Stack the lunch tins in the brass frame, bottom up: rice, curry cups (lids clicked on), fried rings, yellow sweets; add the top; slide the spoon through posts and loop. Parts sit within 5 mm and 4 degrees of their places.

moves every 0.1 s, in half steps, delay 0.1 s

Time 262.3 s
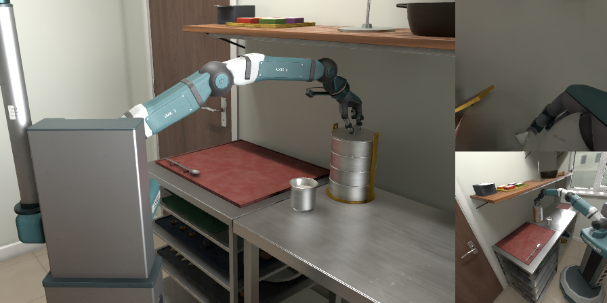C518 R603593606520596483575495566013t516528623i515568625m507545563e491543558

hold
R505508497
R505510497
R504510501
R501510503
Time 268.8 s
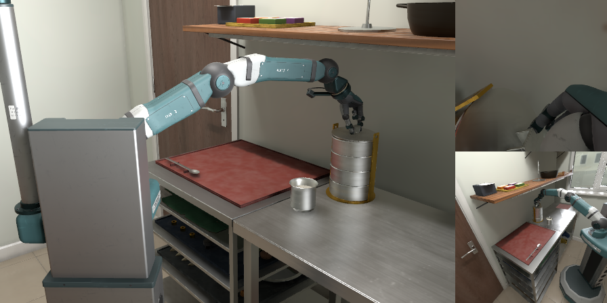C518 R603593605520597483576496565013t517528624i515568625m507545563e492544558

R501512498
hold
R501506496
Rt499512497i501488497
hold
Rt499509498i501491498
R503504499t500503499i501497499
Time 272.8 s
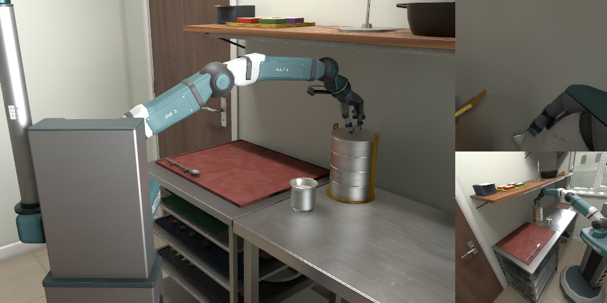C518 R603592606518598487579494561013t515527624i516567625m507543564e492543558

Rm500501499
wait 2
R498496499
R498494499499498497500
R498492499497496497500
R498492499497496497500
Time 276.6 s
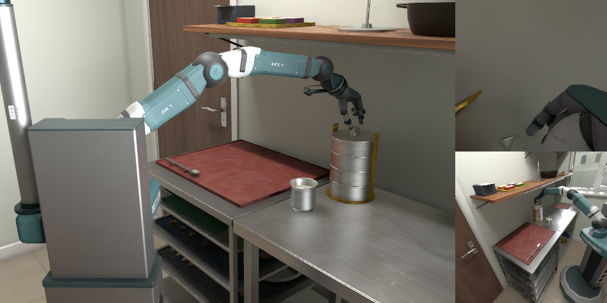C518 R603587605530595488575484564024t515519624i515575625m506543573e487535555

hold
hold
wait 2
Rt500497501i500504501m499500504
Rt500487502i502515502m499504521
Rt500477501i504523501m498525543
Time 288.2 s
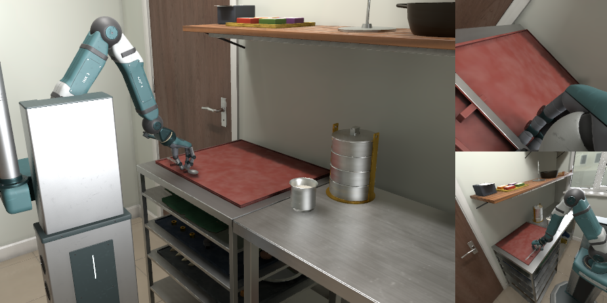C518 R454645661509600503577491563005t516536624i520557625m504556625e402514617

R500466500
R500462500
R500468500
R500480500
hold
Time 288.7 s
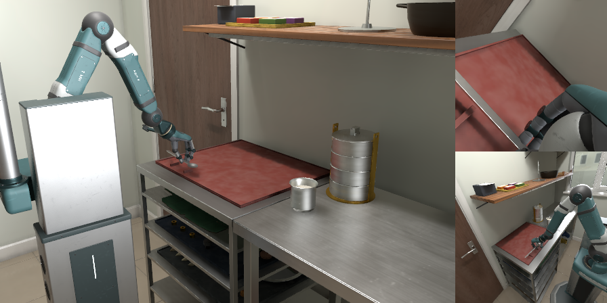C518 R454637661509600503577491563005t516536624i520557625m504556625e396510613

hold
hold
Rt500516494 B500500501
B500500510
B500500522
B500500529
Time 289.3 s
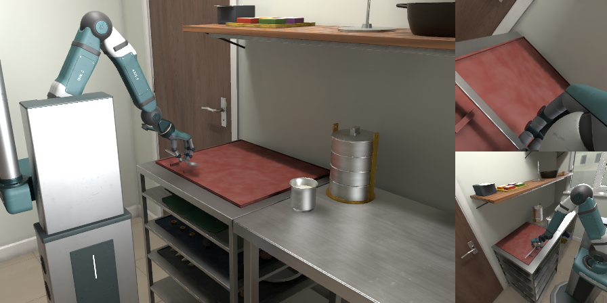C518 R451637663508600504576491565005t515536624i520557625m504557625e395510614

B500500522
B499500509
B494500500
B488500499
B481500499
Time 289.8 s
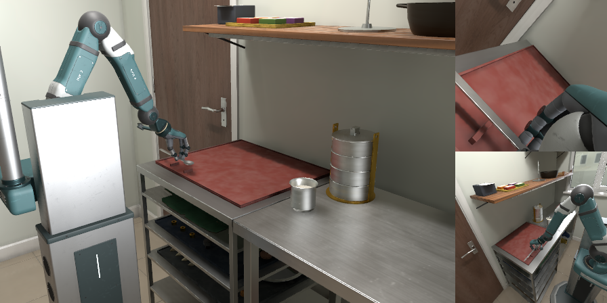C518 R449637664508600504573491568005t515536624i520557625m504557625e395510612

B474500499
B468500500
B462500500
B457500500
B451500500
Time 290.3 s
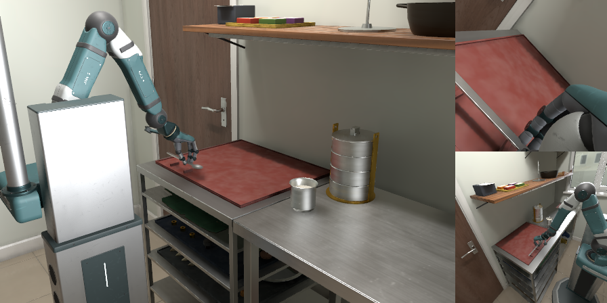C518 R460637650508600504573491568005t515536624i520557625m504557625e406510598

B446500500
B442500500
B438500500
B434500500
B432500500
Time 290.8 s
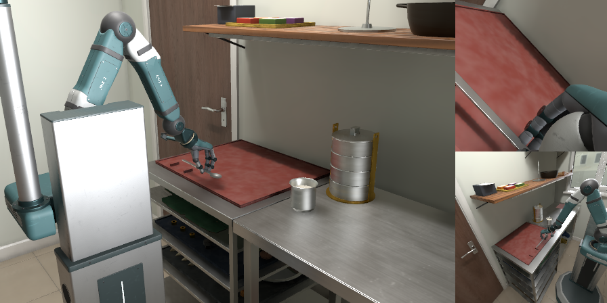C518 R480637625508600504573491568005t515536624i520557625m504557625e426510573

B430500500
B428500500
B426500500
B426500500
B426500501
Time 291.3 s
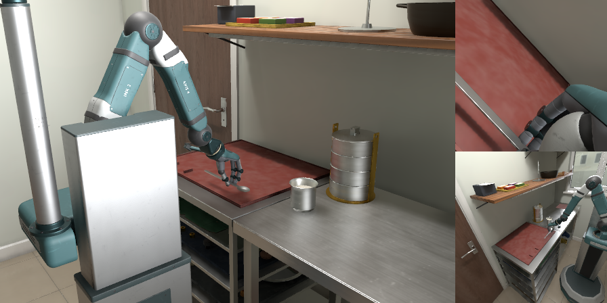C518 R505637595508600504573491568005t515536624i520557625m504557625e450510543

B428500501
B429500500
B430500500
B432500500
B436500500
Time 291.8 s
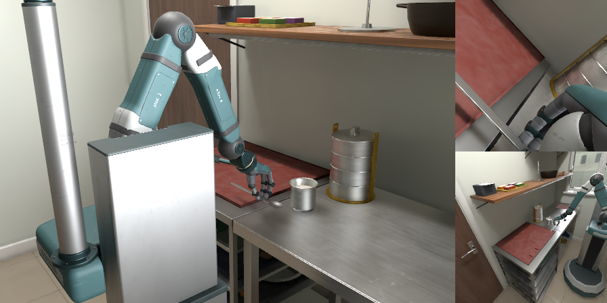C518 R530637562508600504573491568005t515536624i520557625m504557625e474510513

B440500500
R499500502 B443500500
B448500500
B453500500
B459500500
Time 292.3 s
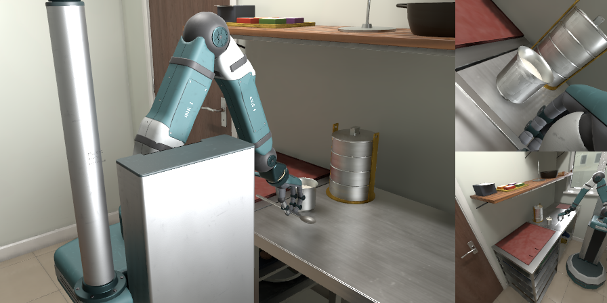C518 R547637542508600504573491568005t515536624i520557625m504557625e492510490

B464500500
B470500500
B477500500
B484500500
B490500500
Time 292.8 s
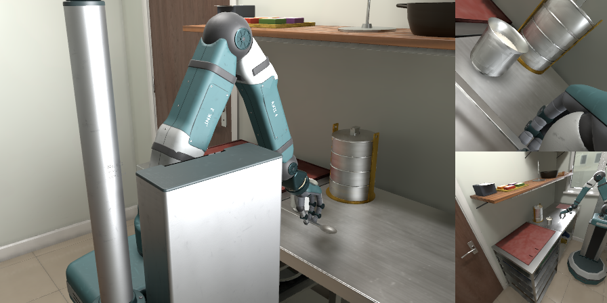C518 R556637530508600504573491568005t515536624i520557625m504557625e502510479

B496500499
B499500491
B500500476
B500500460
R503500499 B501500447
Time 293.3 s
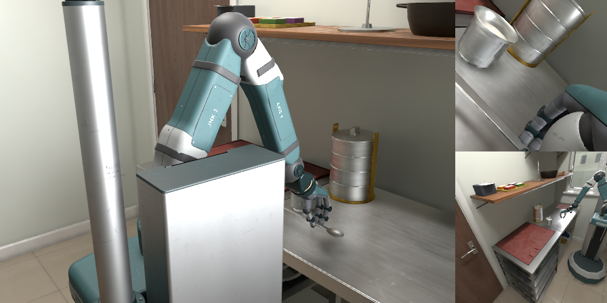C518 R564637523509600503578491561005t515536624i520557625m504557625e505510476

B501500437
R500500500t499516495i500490497m501493497 B500500431
B500500429
B500500431
B500500436
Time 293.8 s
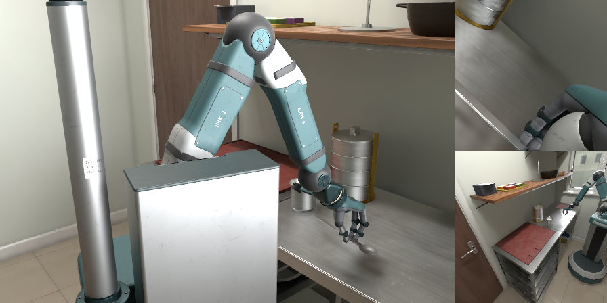C518 R582637499509600501591491540006t514536624i520556625m504557625e513510470

B500500445
Rt501517493 B500500458
B500500473
hold
R499498502
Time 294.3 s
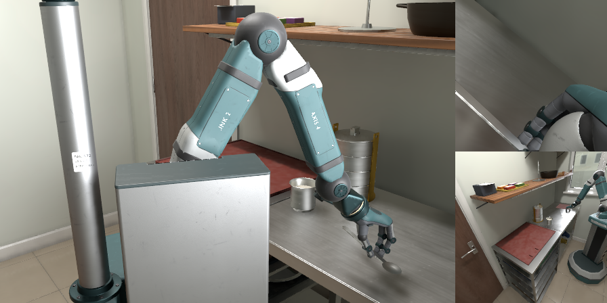C518 R588637488509600500595491529006t514536624i520557625m504557625e517510465

hold
hold
hold
R508488515500496500500
R517476531498492499500t502516494m500493496
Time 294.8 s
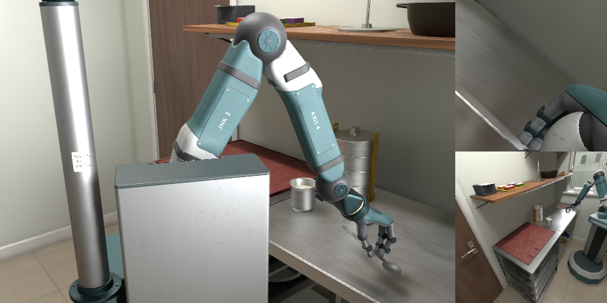C518 R589636489509600500595491530006t514536624i520557625m504557625e516510465

R525464546498490499500
R529458558498488499500
R535450568498486499500
R540444578499484497500
R540442583499484497500
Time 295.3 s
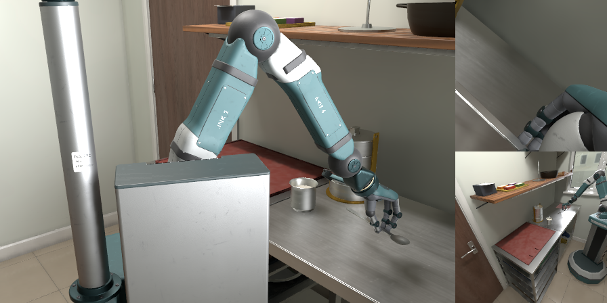C518 R599623507510599499590491543005t515536624i520557625m504556625e513509468

R541444581496484499500
R543444581496484499500
R542444583499486497500
R540442583499486497500
R540444583499486497500
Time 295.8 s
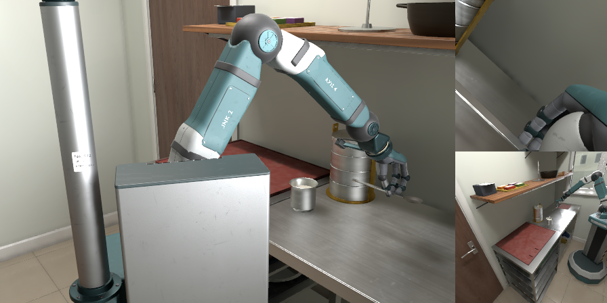C518 R610608528512599498583492556005t515536624i520557625m504556625e516511474

R540444583499486497500
R542446583497486497500
R541448581497488497500
R538450578499488496500
R534456570499490496500
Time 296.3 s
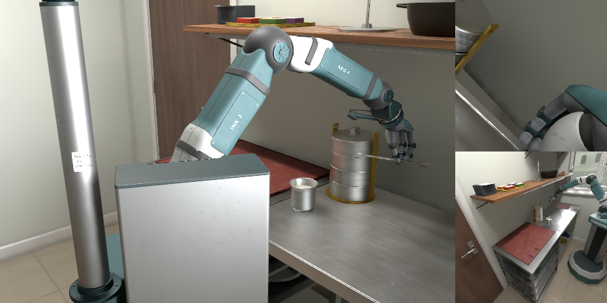C518 R621595548514599496576492565005t515536624i520557625m504556625e523518483

R529464560499490497500
R521472547497492497500
R514482534499492497500
R506490519
R502496507501498498500m501495498
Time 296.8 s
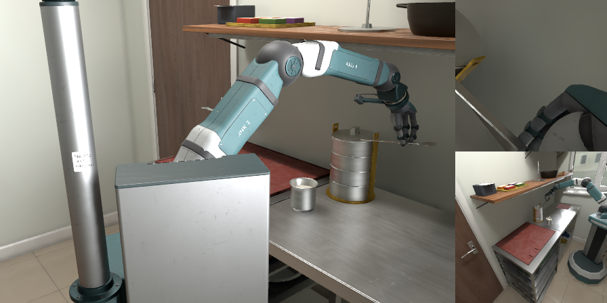C518 R626588559516599495571492570005t515536624i520557625m504556625e528525489

hold
hold
R505498497
R515498494500502500500
R522498490
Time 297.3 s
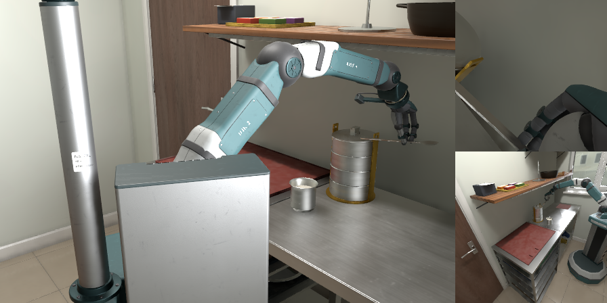C518 R628588558516599495571491570006t515536624i520557625m504557625e529526489

R527498490501502498500
R528498492501502498500
R529498495500502500500
R531496502500502500500
R531498508
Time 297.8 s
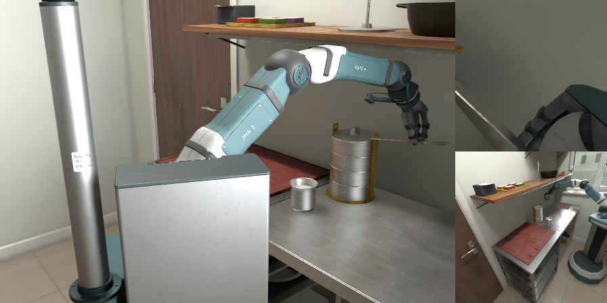C518 R635588557517598495573491568006t515536624i520557625m504557625e534531490

R527498513
R522500516
R517500514
R511500512
hold
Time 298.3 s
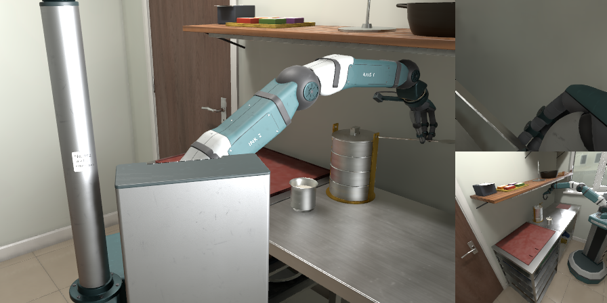C518 R641588560517598495573491568006t515536624i520557625m504557625e539539493

hold
R500498500
hold
hold
R499504502
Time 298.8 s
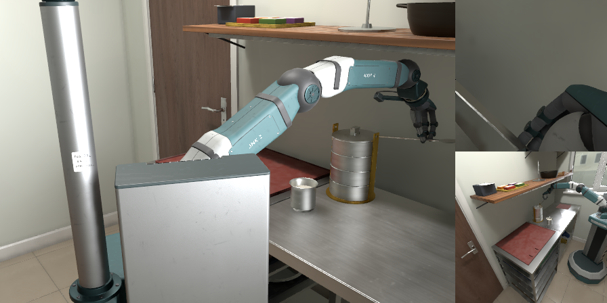C518 R641588561517598495573491568006t515536624i520557625m504557625e539540493

R499506502502502501500
R499508502501502503500
R497506501501502503500
R497504503
R496502505
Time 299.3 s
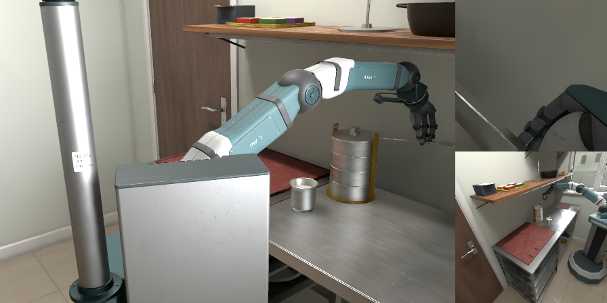C518 R641590561516599496574491567006t515536624i520557625m504557625e539540494

hold
hold
hold
R496498501
R495498503502502501500t502516494i500490496m500494497
R494498504
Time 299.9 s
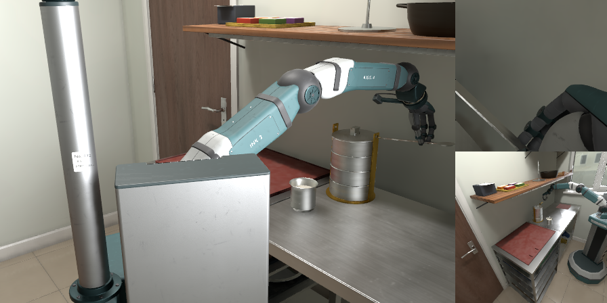C518 R640590562516599496574491567006t515536624i520557625m504557625e539540494

R494502504
R494502506499500502500
R494502506
R496502507
R496502505500500500500
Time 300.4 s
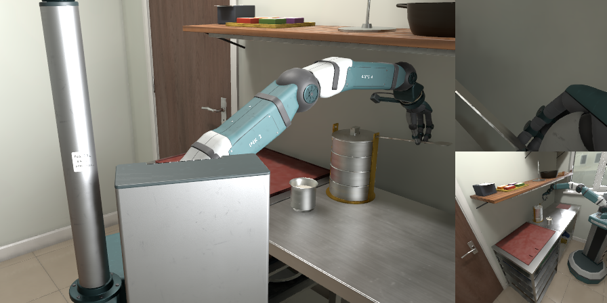C518 R639590564514599497574492566006t515536624i521557625m504557625e538540494

hold
hold
hold
R490502511502500501500
R480506523504500501500
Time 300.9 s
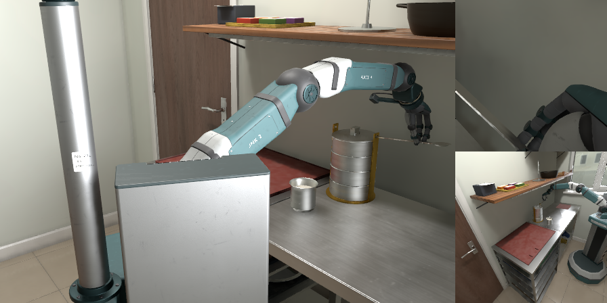C518 R638591565514599497574491566006t515536624i521557625m504557625e538539495

R472510533503500503500
R469510538505500504500
R466510539505500504500
R464508541504500506500
R464504541504500506500
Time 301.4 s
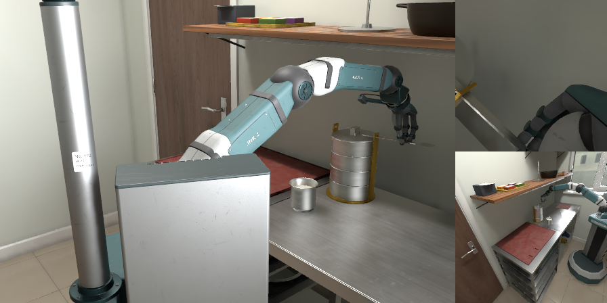C518 R629593575510599501575491566006t515536624i521557625m504557625e535539498

R465504541505500504500
R465504541507500504500
R467504538505500504500
R472504533505500504500
R479502525503500503500
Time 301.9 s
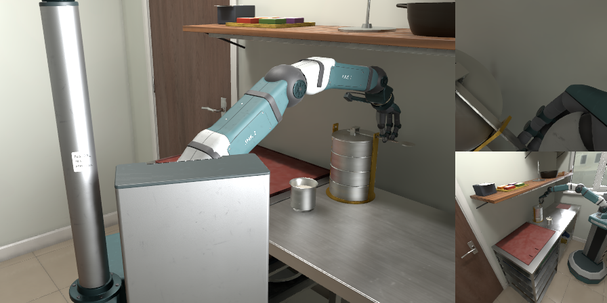C518 R621595585507600506575491566006t515536624i521557625m504557625e532539502

R489500513
hold
R497500501
hold
Rt502512496i500492497m500496498
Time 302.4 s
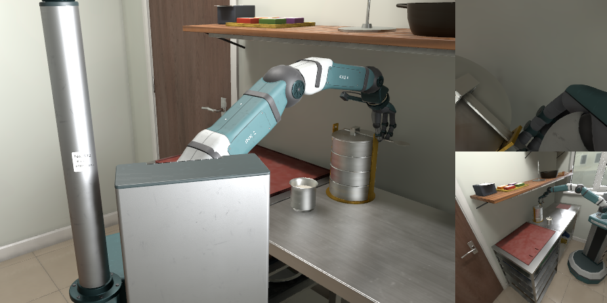C518 R619595587506600507575491566006t515536624i521557625m504557625e531539503

Rt501504499i500497499m500499499
R501498498t500499500i500501500m500501500
Rt499497500i499503500m500503500
R500496500t500495500i500505500m500505500
R500484500503500499500t500495500i500507500m500506500
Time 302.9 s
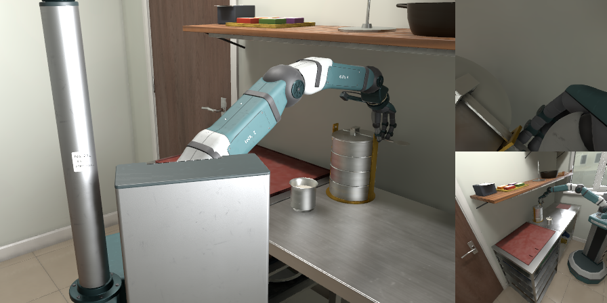C518 R619594587506600507575491566012t515532624i521559625m504560625e531539502

R498472499504500495500t500497500i500505500
R497466497507500492500
R497468497509500490500
R498482499506500494500
R500494500
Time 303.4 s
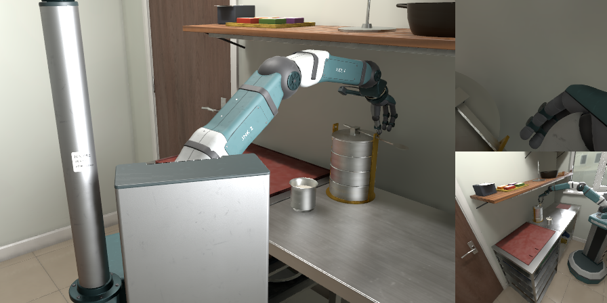C518 R619587587512599512574483565020t515530624i521564625m504564625e528533500

hold
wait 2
Rt500495502i500506502m500497498
Rt499483503i498520503m501485486
Rt500469501i496532501m502480468
Rt500465498i495534497m502486460
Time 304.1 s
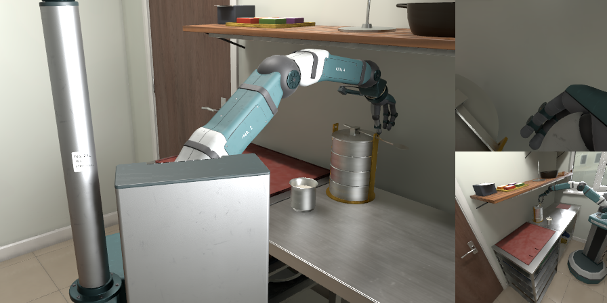C518 R619587587512599512574483565037t515514627i519583628m505550610e528533500

Rt501473496m501494465
Rm501500482
Rm500499492
Rm500499497
Rt499502501i499498501
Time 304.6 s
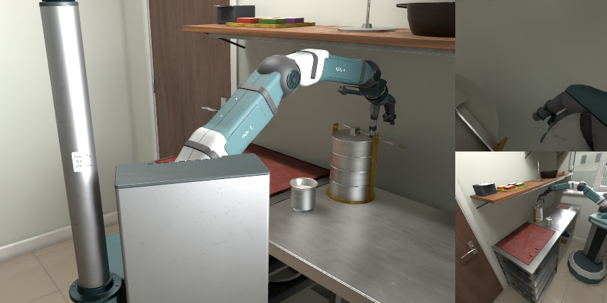C518 R619587587512599512574483565070t516488623i516603625m506544576e528533500

R497500501t499516502i499487501
R496500507502500501500
R492498510t500513501i500489500
R489498513502500501500i500491500
R487498515504500501500i500490500
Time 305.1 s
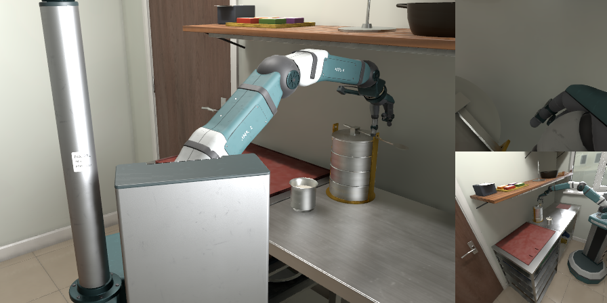C518 R618587589512598513574482565045t515505627i515588626m506543575e528533500

R484500516t500500498i500490500
R483498520503500503500t500506499i500490500
R482498522503500503500t500508499i500488499
R480498523503500503500t500509500i500487500
R480498523503500503500t500510500i500494500
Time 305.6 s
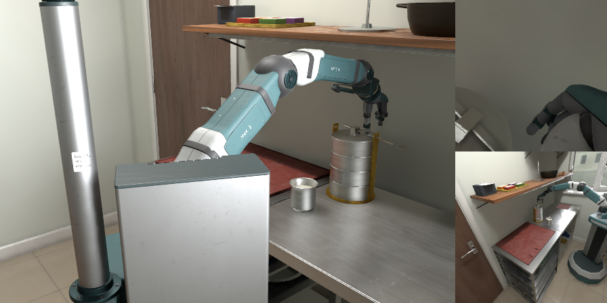C518 R613587594509598516575482564030t515511624i515571625m506543575e526533502

R479498525503500503500t500511500i500495500
R479500525503500503500t500510500
R477498524503500503500t500511500
R477498524503500503500t501509498i502488497m500500498
R480498523503500503500t500505500i500499500m500501500
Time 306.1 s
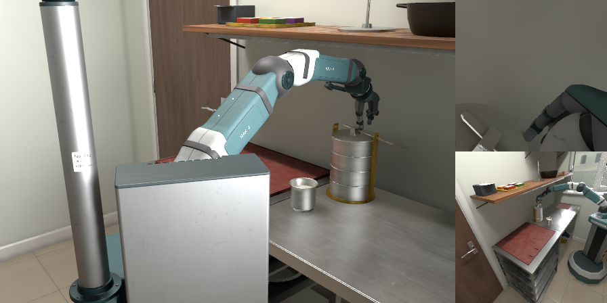C518 R608586600507598519575483564014t515525625i515566625m506543574e525534505

R482498524503500503500t501509498i501491498m500500499
R482498522503500503500t501518494i502485494m500500497
R481500519504500501500t500499501i499504501m500500501
R484498518504500501500t499493502
R486498517503500503500m500500502
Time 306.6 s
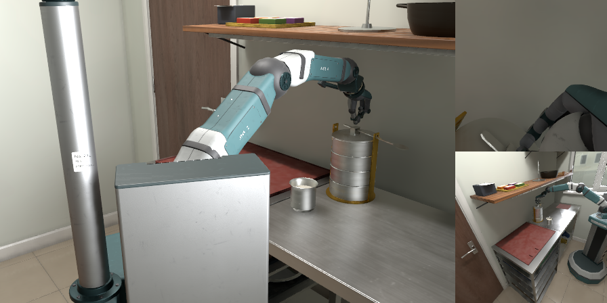C518 R603586606504597522575482563000t516536622i516556623m506543573e524535507

R489500515
R490500511
R494498506502500501500
hold
hold
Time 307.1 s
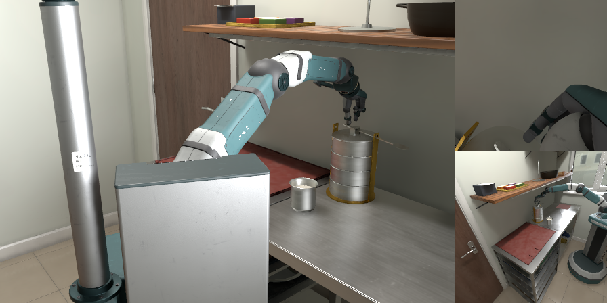C518 R601586609503597524576482563011t515528624i515565626m506543574e523536508

R500502500
R500504500497500503500
R500508500492500504500
R499512502492498506500
R499516502492498506500
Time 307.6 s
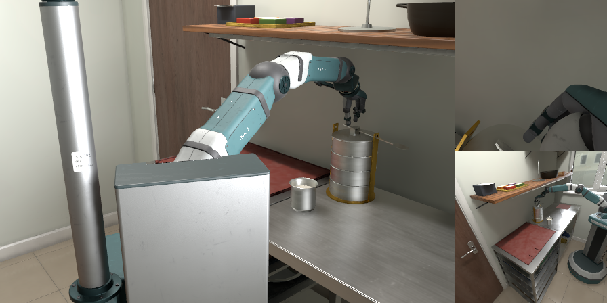C518 R601587609500598520576487564011t515528624i515565626m506543574e524539509

R499520502494500504500
R500524500495500503500
R500516500
hold
R500500500500500500500
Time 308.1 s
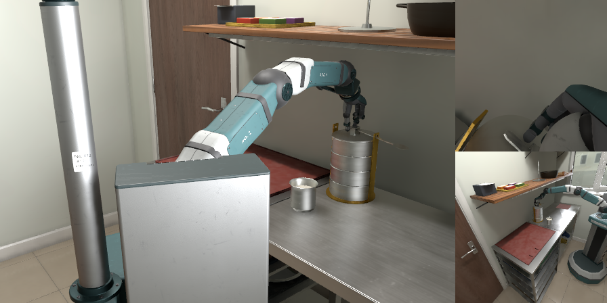C518 R601592609498599516576491565011t515528624i515565626m506543574e526542511

hold
Rt500506500i500494500
hold
Rt500506500i501494500
Rt500505500i501493500
Rt500505500i501494500
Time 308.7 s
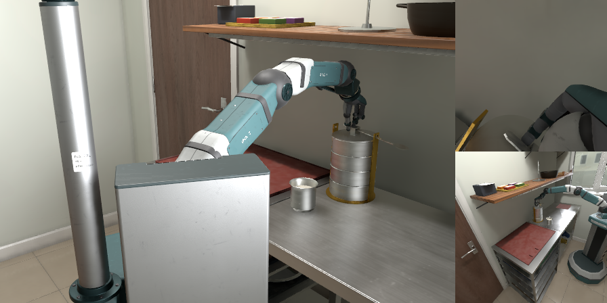C518 R601592609498599516576491565002t515534625i516559626m506543574e526542511

Rt500501500i501496500
Rt500505498i501495498m500500499
Rt500506497i501494497m500500497
Rt500509497i500492497
Rt500508498i501493498m500500497
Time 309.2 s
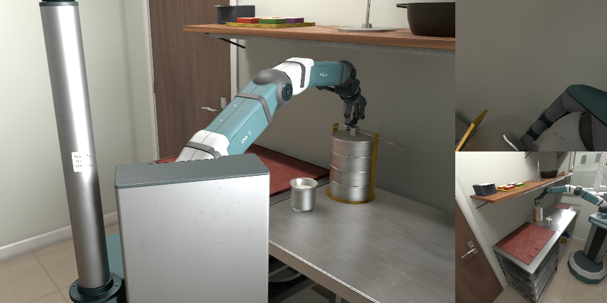C518 R601592609498599516576491565000t515535624i516556626m506543572e526542511

Rm500500497
Ri501492498m500500497
hold
Rm500500497
R497504501
R496510505502502501500
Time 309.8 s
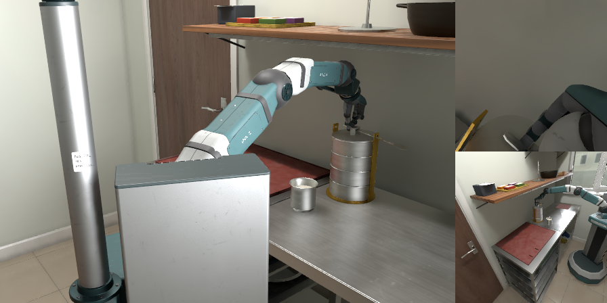C518 R601592609498599516576491565000t515535625i516556626m506544567e526542511

R492514510
R489514515501500503500
R486510517501500503500
R486504517
R487500513502500501500
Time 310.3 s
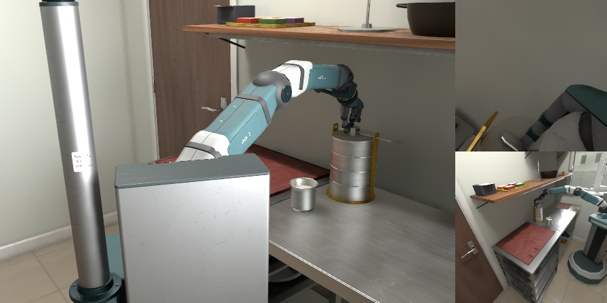C518 R598595612496598518576491564000t515535625i516556626m506544566e525544513

R491500510502500501500
R494500506
R496500505
hold
hold
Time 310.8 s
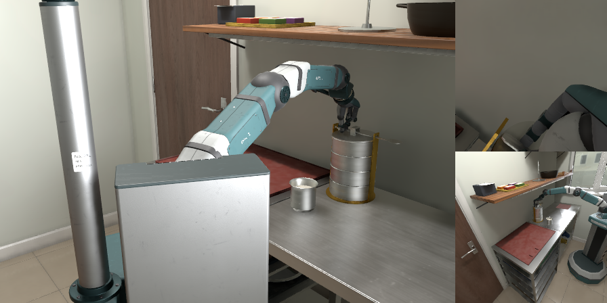C518 R597595614496598519576491564000t515535625i516556626m506544566e525544513

hold
R499498502
R496498505502500501500
R494500506
R494502506
R493502508501500503500
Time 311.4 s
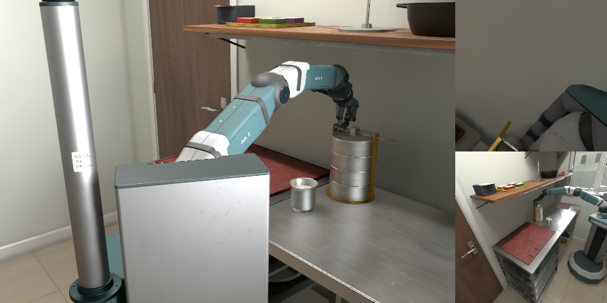C518 R596595615495598519576491564000t515535625i516556626m506544566e524545514

R492502512
R490502511
R490502511502500501500
R491502510t502508498m500501500
R493502508
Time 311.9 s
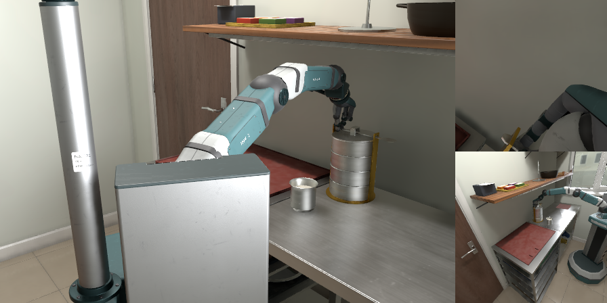C518 R593595618494598521576491564000t515535625i516556626m506544566e524546515

R496502505
R499502502500500500500
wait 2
R499500502t501504499i501496499
Rt499500500i500499500
Rt500498500i500502500
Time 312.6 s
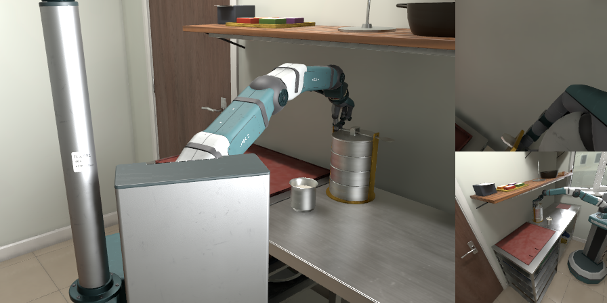C518 R593595619494598521576491564001t515535625i516557627m506544566e524547516

R500496500t500496500i499504500
R500482500t500489500i499512499m500500502
R499466497t500478499i499523498m500498504
R497464484500502500500t500471500i499529499m500499504
R495474469t500480500i500522500m500500505
